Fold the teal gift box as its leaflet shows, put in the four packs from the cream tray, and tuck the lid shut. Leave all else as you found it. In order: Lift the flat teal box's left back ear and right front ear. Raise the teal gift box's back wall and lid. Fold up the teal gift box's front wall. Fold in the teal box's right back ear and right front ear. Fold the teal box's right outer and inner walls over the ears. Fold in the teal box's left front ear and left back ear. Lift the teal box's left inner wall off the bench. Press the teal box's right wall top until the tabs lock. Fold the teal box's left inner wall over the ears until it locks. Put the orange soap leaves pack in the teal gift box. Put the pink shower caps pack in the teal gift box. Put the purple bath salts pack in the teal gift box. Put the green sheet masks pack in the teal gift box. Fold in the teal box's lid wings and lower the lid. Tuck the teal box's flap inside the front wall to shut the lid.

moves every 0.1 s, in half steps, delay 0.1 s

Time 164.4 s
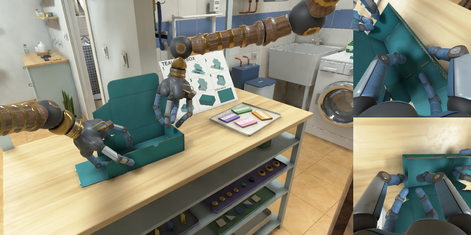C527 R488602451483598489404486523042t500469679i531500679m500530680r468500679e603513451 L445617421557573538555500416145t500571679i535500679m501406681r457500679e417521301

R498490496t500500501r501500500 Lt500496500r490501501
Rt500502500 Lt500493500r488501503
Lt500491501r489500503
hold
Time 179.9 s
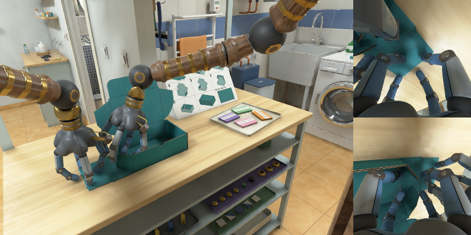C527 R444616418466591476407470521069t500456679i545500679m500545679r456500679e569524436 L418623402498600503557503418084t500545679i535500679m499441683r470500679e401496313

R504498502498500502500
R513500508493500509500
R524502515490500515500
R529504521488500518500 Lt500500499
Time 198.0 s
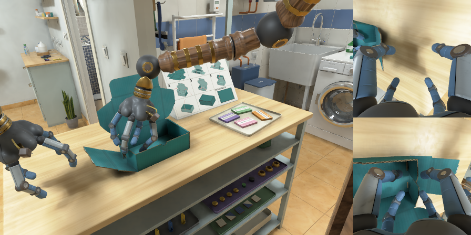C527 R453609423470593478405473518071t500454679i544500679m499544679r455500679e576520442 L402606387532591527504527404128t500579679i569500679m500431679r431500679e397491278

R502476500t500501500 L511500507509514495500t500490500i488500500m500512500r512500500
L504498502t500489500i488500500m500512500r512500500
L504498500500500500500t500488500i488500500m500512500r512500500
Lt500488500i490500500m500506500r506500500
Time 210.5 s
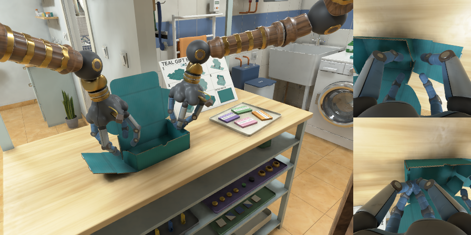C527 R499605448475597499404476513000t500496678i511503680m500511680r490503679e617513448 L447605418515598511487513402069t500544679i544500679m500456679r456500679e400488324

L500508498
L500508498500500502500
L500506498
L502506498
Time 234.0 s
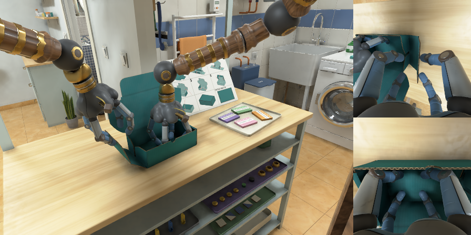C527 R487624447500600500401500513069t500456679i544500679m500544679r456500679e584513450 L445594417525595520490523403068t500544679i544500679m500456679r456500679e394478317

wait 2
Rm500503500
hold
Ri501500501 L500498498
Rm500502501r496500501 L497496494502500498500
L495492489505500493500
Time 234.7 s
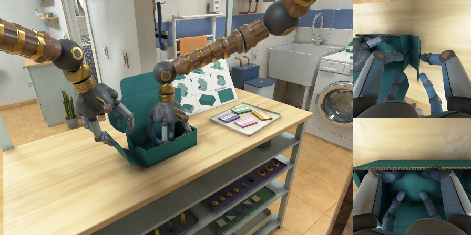C527 R487624447500600500401500513070t500456679i544501678m500545678r456500679e583513450 L444594416526595520490523403069t500544679i544500679m500456679r456500679e394478317

L490488483507500491500
L479488476509500491500
L472492469509500489500
Rm500501501 L461506460508500487500e500518434
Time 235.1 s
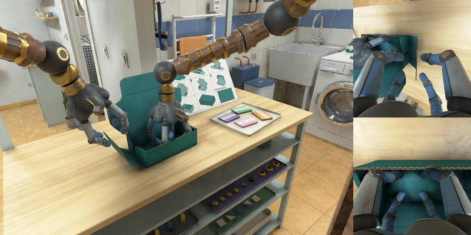C527 R487624447500600500401500513070t500456679i544501679m500545679r456500678e583513450 L440591411533591525492529405069t500544679i544500679m500456679r456500679e392480304

Rt500500501r496499502 L451522458510500487500e508532431
Ri502499501 L455544463510500487500e519552441
L469562474509500489500
Rm501501501 L486546486
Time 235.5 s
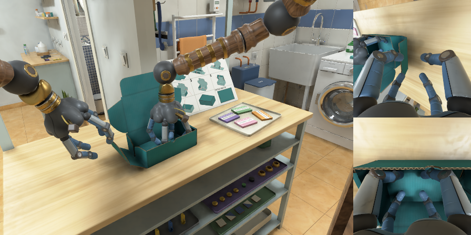C527 R487623447500600500401500513069t500456679i544500679m500545679r456500679e583513450 L431598404541586531495536407069t500544679i544500679m500456679r456500679e394486292

L498516496
hold
L504498500500500500500
Rr496500501
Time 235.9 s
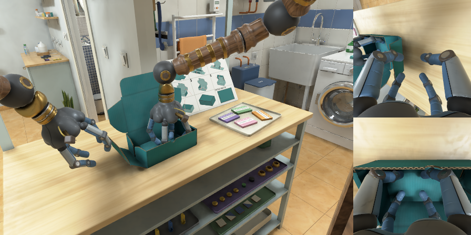C527 R487623447500600500401500513069t500456679i544500679m500544679r456500679e583513450 L430602403542585532496538407069t500544679i544500679m500456679r456500679e397492289

Rt500500499 L502498500
hold
hold
hold
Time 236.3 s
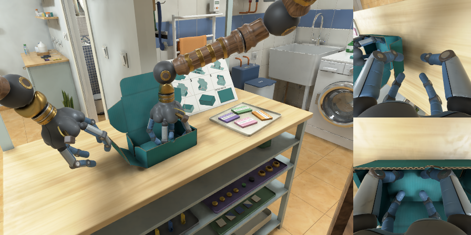C527 R487623447500600500401500513069t500456678i544500679m500544679r455500679e584513450 L430602403542585532496538407069t500544679i544500679m500456679r456500679e397492289

L502498502
hold
hold
hold
L513514505
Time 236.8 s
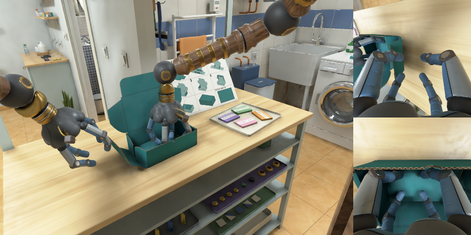C527 R487623447500600500401500513069t500456678i544500679m500544679r455500679e584513450 L430602404542585532496538407069t500544679i544500679m500456679r456500679e397492290

L523528509502498500500
L530524514
Ri501500501 L530512518e504508530
Rr497501501 L535498522496500502500
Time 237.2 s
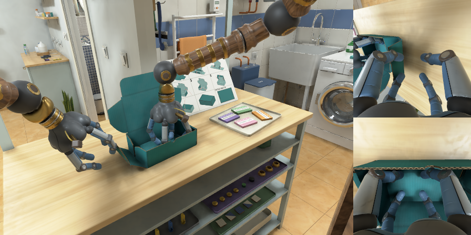C527 R487623447500600500401500513069t500456678i544500679m500544679r455500679e584513450 L433607406542584533497538408069t500544679i544500679m500456679r456500679e398495291

L535486526495500507500
L538476528495500509500
L538474528493500509500
L538476528491500511500
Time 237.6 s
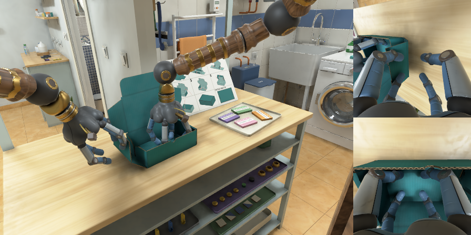C527 R487623447500600500401500513069t500456678i544500679m500544679r455500679e584513450 L441605411539587531495535407069t500544679i544500679m500456679r456500679e397492300

L538480530491500511500e496472567
L542486531490500513500e501474576
Ri501501500m502502500 L540494529486500518500e508478586
L537504526484500520500e517484593
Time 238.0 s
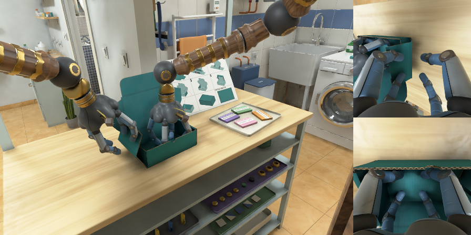C527 R487623447500600500401500513069t500456678i544500679m500544679r455500679e584513450 L448601417531592524492528404068t500544679i544500679m500456679r456500679e396485314

L531514522485500522500e525492592
Rr497501502 L520520514486500518500e525498575
Ri501500501m501501501 L511522505490500513500
Ri500500501r499500501 L502520498493500509500
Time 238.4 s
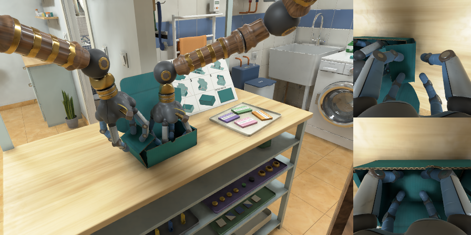C527 R487624447500600500401500513070t500456678i545500679m500545679r456500679e584513450 L454604422518597514489516402068t500544679i544500679m500456679r456500679e400483332

Rm500500501r498500501 L500518496
L500516496
L500518496m500499500
Ri500499500 L500524498498500502500i500499501
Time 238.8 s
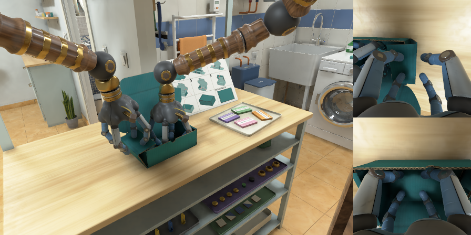C527 R487623447500600500401500513069t500456678i545500679m500545679r456500679e584513450 L454607422514598511489513401068t500544679i544500678m500456678r456500679e402484335

L500528498m500499501
Rm500499500 L500530496m500498502
L500532496
Rt500500501 Li500498503
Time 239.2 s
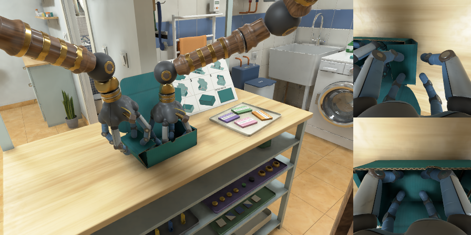C527 R487623447499600500401499513069t500456678i544500679m500545679r456500679e583513450 L454607422516598512489514402068t500544679i544501677m500457677r456500679e402485334

Lm501497503
Li501497504m501497504
Rr499499500
L500532496497500504500t500497500i501498503m501498503r503500500
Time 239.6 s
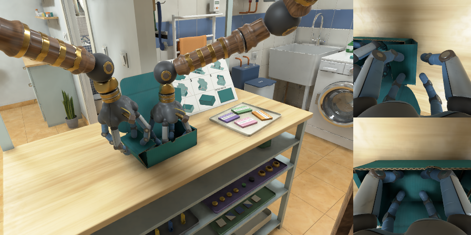C527 R487623447500600500401500513069t500456679i544500679m500545679r456500679e583513450 L454607422517598513489515402068t500544679i544501678m500457677r456500679e402485334

L502528496503500496500t500492500i495498502m500504502r508500500
Rm501499500 L501522494510500487500t500488500i490499501m500509501r512500500e498524464
L502514496516500482500t500488500i489498501m500510501r512500500e496526450
L502508496518500480500t500488500i487498500m501512500r513500500e497532446
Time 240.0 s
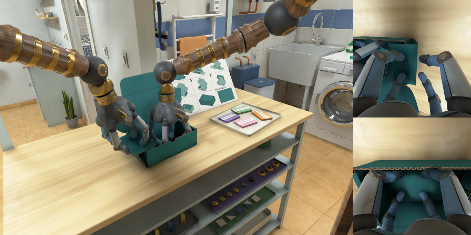C527 R487623447500600500401500513069t500456679i544500679m500545679r455500679e583513450 L454607422526595520491523403055t500534679i542502679m498459679r465500679e400489324

Ri500500501m501499500r499500501 L502506498517500478500t500499500i486498499m501513500r506500500e501534445
L506502501517500478500t500498499i493500499m500506499r502500499
Rt500500499 L506502503518498480500t500495497i495500496m499506496r506500496
L506504503518498480500i496500496m500506495r508499495
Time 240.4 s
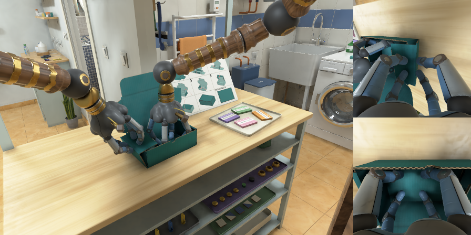C527 R487623447500600500401500513069t500455679i544499679m500544679r456500679e583513450 L455608422542585532496536407039t500529679i529500679m500470679r472500679e401497311

L506504501518500480500t500492498i494500497m500507497r510500497
Ri499501500 L504504502516500480500t500497500i498500500m500503500r505500499
Rm499500500 L504504502514500484500t500499500
L504502502512500486500
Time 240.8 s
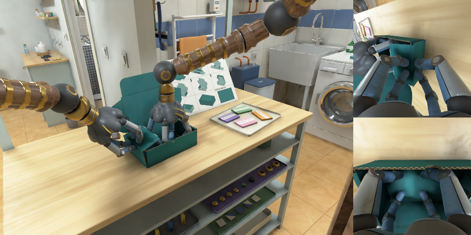C527 R487623447500600500401500513069t500455678i544500679m501544679r455500679e583513450 L456608423553574541503547412027t500522677i525500676m501475676r479501676e407509301

L504502502509500489500
Rm500501500 L506502503505500493500m499501499
Ri500501500
hold
